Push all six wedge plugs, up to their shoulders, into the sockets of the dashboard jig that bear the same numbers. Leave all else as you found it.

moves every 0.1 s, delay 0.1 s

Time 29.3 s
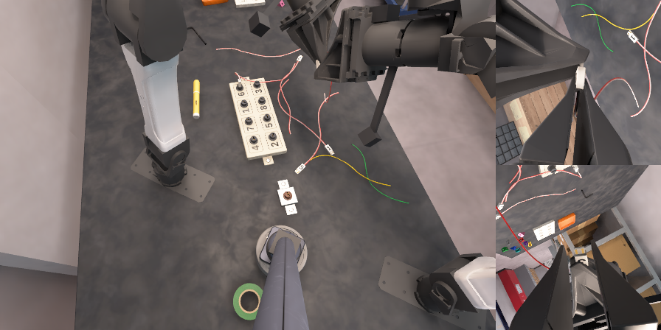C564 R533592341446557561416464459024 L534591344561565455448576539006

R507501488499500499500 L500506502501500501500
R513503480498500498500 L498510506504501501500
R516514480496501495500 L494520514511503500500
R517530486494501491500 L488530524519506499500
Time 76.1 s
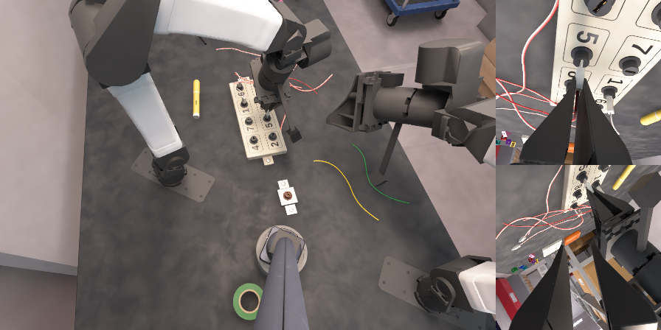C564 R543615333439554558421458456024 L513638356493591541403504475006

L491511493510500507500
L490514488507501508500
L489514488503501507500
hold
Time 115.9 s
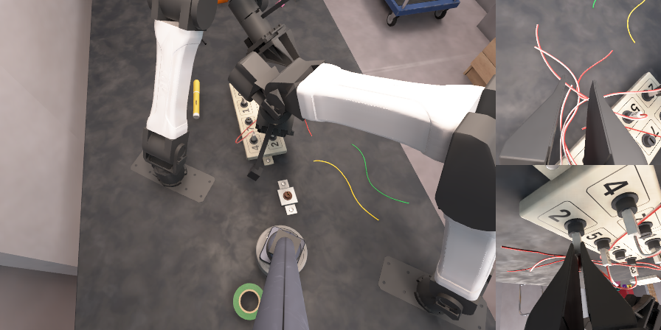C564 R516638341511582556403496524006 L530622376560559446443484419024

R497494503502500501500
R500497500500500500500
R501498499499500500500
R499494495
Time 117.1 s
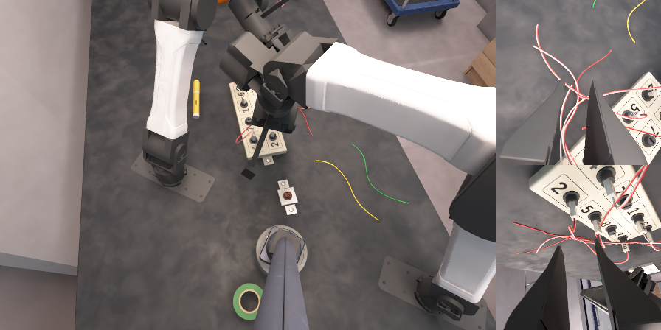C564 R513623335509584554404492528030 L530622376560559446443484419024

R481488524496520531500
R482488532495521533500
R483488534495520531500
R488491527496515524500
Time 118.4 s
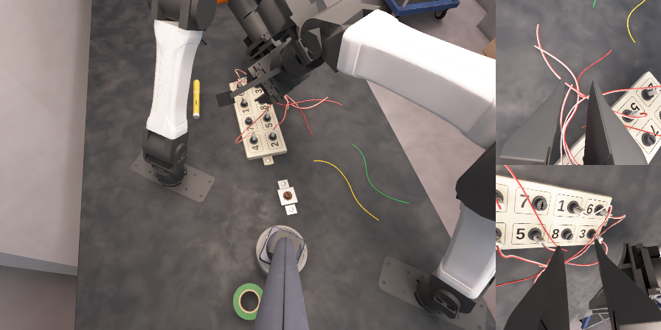C564 R503615351475584548444447563030 L530621377561559447443485419024

L486487521509500498500
L486488519508500498500
L488492514506501499500
L492496508
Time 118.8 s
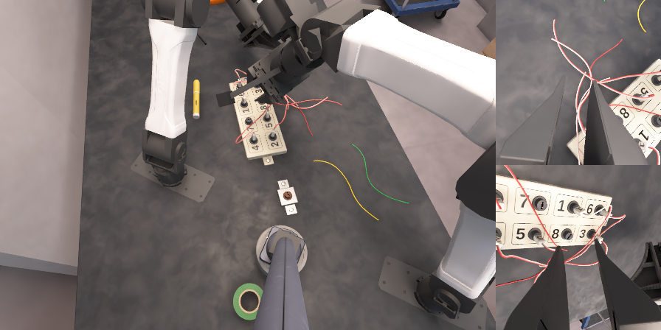C564 R503615351475584548444447563030 L525617384563562453443496418024

hold
L498502502500500500500
hold
hold
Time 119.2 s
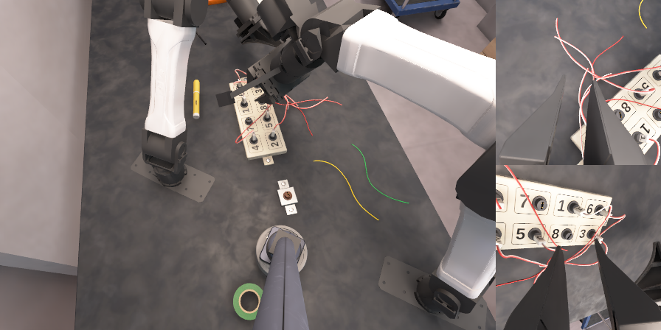C564 R503615351475584548444447563030 L524615385563563454443498418024

hold
hold
hold
hold
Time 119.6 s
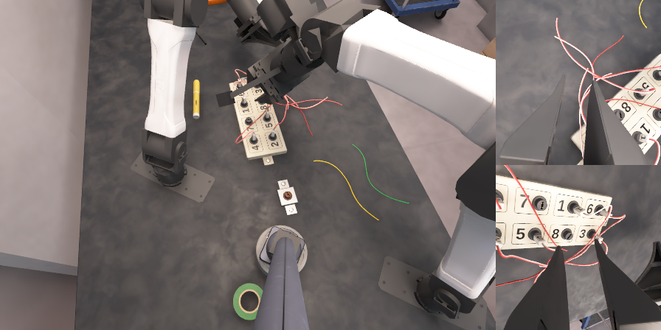C564 R503615351475584548444447564030 L524615385563563454443498418024

hold
hold
hold
hold
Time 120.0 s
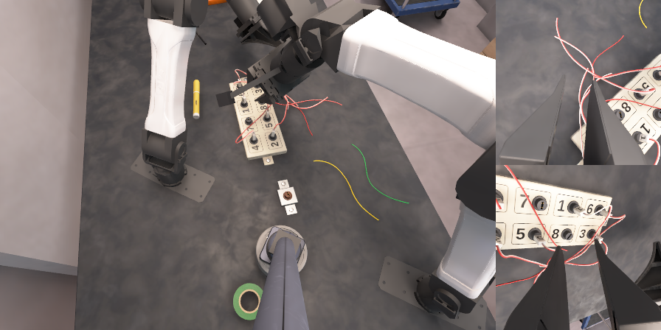C564 R503615351475584548444447564030 L524615385563563454443498418024

done
